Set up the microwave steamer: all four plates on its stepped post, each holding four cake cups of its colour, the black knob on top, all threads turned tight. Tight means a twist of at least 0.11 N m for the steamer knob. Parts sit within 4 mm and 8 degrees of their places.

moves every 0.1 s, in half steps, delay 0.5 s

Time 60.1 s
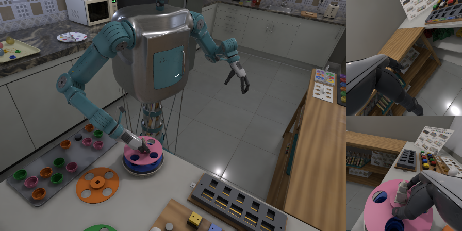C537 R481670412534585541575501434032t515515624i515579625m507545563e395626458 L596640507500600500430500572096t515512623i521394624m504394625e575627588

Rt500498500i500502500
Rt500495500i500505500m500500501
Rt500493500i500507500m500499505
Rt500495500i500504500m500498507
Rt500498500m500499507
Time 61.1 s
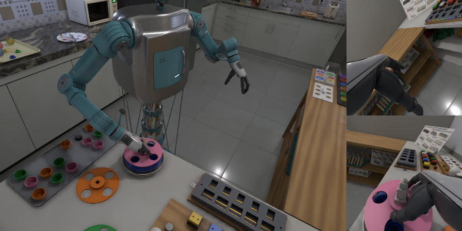C537 R481672412534585541575501434043t515507624i516587625m507543568e396627458 L596640507500600500430500572096t515512623i521394624m504394625e575627588

R440492485485472506500t500499500i500499500m499500500
R440506510483470505500t501509499i501491499m500500499
R432514530481468505500t500496500i500505500m500500501
R420516538481468505500m500500501
R416518540482468503500
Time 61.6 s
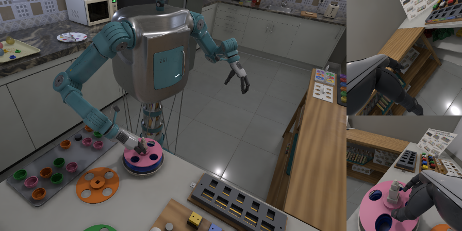C537 R475666407528587540581500441036t515512624i515581625m507543574e393624455 L596640507500600500430500572096t515512623i521394624m504394625e575627588

R417518541482468503500
R417518541482468503500
R417518541482468503500
R416520540482468503500e491488555
R416518540482468503500e503502562
